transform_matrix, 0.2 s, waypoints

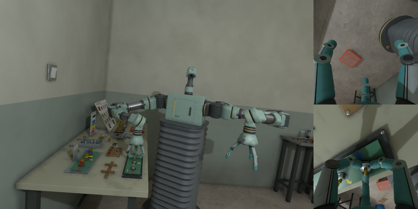R 391 -191 19, 0 0 -100, -86 50 0, 20, tips 0 -17 132, 15 10 132, -16 9 132. L 301 423 150, 0 0 -100, 7 -100 0, 142, tips 0 82 147, 71 -41 147, -71 -41 147. Base. Camera 1314 357 488, -90 -43 -11, -44 89 11
right matrix: -0.505 -0.863 -0.002 0.391 -0.863 0.505 0.000 -0.191 0.001 0.002 -1.000 0.019; gripper: 0.020; thumb: 0.000 -0.017 0.132; index: 0.015 0.010 0.132; middle: -0.016 0.009 0.132
left matrix: 0.997 0.073 0.001 0.301 0.073 -0.997 -0.003 0.423 0.001 0.003 -1.000 0.150; gripper: 0.142; thumb: 0.000 0.082 0.147; index: 0.071 -0.041 0.147; middle: -0.071 -0.041 0.147
base: 0.000 0.000 0.000

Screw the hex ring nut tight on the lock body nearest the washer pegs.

right matrix: -0.766 -0.643 -0.004 0.392 -0.643 0.766 -0.002 -0.191 0.004 0.001 -1.000 0.019; gripper: 0.006; thumb: 0.000 0.001 0.118; index: -0.008 -0.005 0.109; middle: 0.010 -0.004 0.109
left matrix: 0.997 0.073 0.002 0.301 0.073 -0.997 -0.004 0.423 0.001 0.004 -1.000 0.150
base: 0.000 0.000 0.001
